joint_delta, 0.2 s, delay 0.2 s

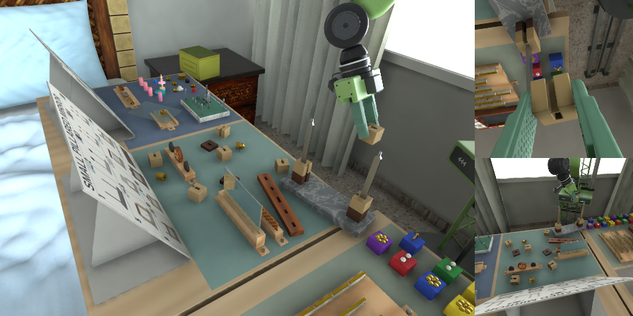R joints 0 24 121 28 58 -148, 610 96 223, -31 40 -86, -79 -61 0, 34. Torso joints 573. Base. Camera 957 686 585, -6 -80 -59, -100 4 4

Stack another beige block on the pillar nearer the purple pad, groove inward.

R445489482512514541466 B500500500
